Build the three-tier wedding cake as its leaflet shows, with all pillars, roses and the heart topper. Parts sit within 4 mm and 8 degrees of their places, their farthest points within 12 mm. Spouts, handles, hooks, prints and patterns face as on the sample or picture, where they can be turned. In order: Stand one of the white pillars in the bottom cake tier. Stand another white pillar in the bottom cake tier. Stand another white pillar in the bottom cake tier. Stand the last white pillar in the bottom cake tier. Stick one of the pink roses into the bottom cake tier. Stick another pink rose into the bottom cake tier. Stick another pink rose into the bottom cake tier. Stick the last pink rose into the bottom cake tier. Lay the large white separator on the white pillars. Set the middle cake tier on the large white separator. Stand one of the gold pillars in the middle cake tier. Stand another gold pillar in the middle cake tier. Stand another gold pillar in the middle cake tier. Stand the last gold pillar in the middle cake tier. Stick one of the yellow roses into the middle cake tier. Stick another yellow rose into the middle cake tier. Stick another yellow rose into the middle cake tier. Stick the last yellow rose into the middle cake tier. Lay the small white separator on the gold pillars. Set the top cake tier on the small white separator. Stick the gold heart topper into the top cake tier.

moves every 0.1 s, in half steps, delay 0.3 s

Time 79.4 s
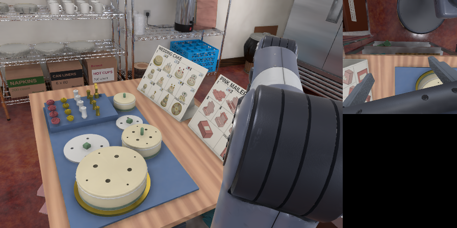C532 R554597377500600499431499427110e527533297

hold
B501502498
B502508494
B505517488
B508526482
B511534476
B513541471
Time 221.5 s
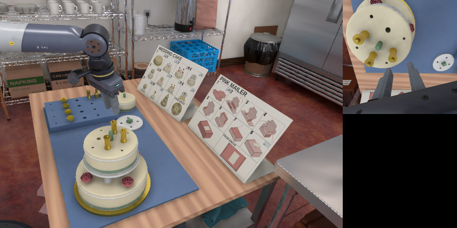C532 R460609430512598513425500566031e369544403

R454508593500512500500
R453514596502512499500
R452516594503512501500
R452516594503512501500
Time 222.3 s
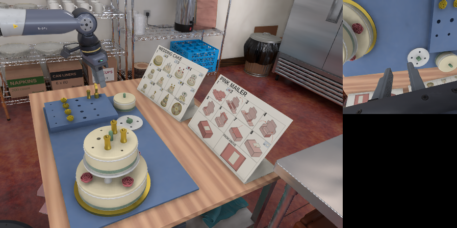C532 R441609472514598511437501577031e359541416

R451514592501512502500
R451516592500512500500
R453516591502512499500
R452516594503512501500
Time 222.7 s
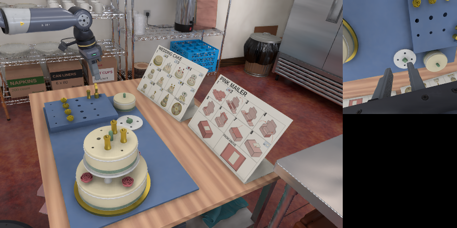C532 R431613494514599509444501583031e358544425

R453516591501512502500
R452518590500512500500
R452526590502512499500
R454536584502512499500
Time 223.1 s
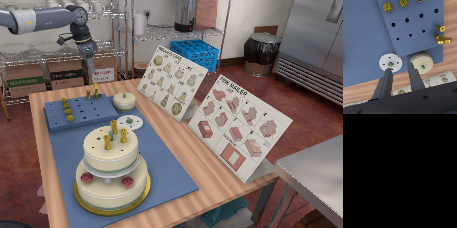C532 R421616515515599508452501588031e358549437

R456550579501512502500
R460562570501512502500
R466578559502510499500
R472590547502508499500
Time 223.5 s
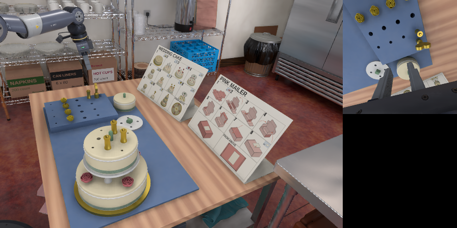C532 R411622536516599506461501592031e357559452

R478598533502506499500
R485604519
R490602507
R496594500
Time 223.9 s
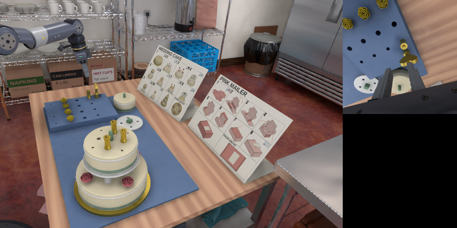C532 R405640550516599505468501595031e357572464

R498584496
R497566495
R499550494
R498536492
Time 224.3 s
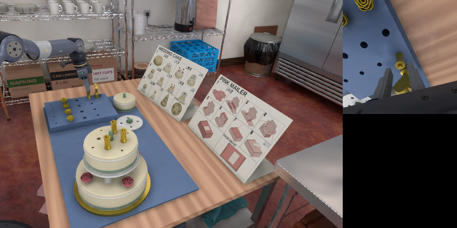C532 R403661552517598505469501595031e358580470

R498520492
hold
hold
hold
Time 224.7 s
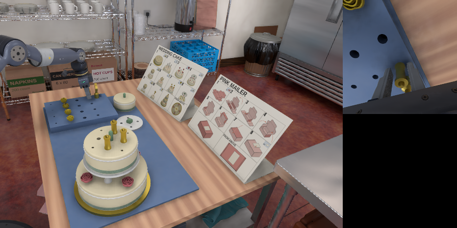C532 R404671552517598505468501595031e359584472

hold
hold
R498498496
hold
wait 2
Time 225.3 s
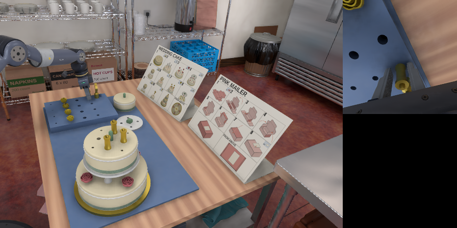C532 R404672552517598505468501595031e359584472

R498500492500500500469
hold
hold
hold
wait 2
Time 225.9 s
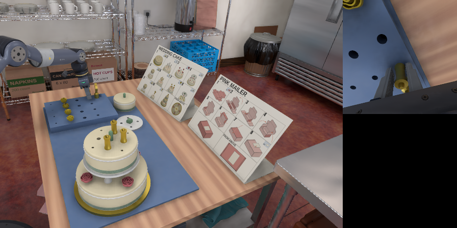C532 R404672553517598505468501595021e359585472

R497488493
R497470493
R497446493
R497426493
R498408492
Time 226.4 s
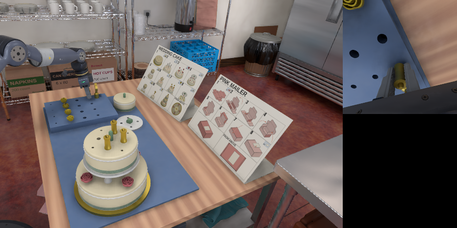C532 R404670553517598505468501595019e359584472

R499396489
R500392478
R505392464
R514404447500502500500
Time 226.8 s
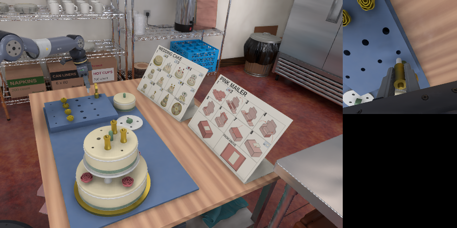C532 R404653553517598505468501595019e358579469

R523416429
R527432414500504500500
R533450402500504500500
R536466396500504500500
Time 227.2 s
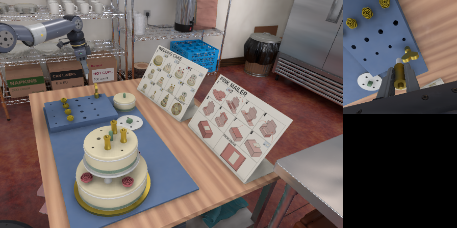C532 R406630545517598505469501595019e357569463

R537478393500504500500
R537488391500504500500
R536490390500504500500
R536492390500506500500
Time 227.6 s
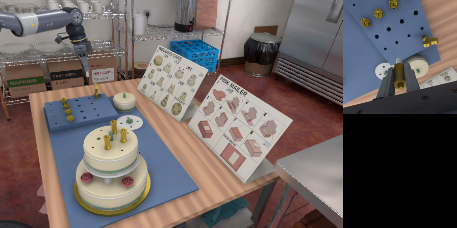C532 R414620524517598505472500596019e356554447

R538492391
R539492388497504499500
R537492389499504498500
R537492391500504500500
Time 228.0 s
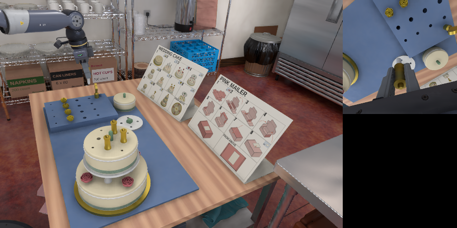C532 R422618501517599505475500597019e355545432

R538492391500506500500
R538492391
R537492389497504499500
R538492386497504499500
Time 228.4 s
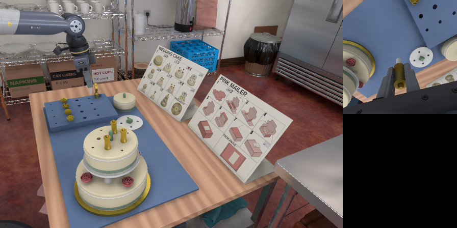C532 R430616478517598504478500598019e353540420

R537494389500504500500
R537492389500506500500
R537492391
R538494391500504500500
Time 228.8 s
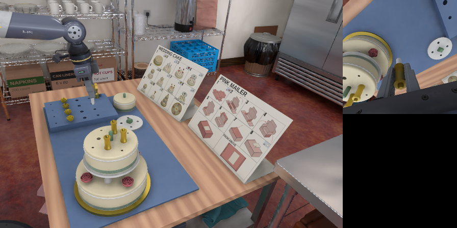C532 R439614454517598503481500598019e352538412

R537496393500504500500
R533502407
R525510423
R517516443
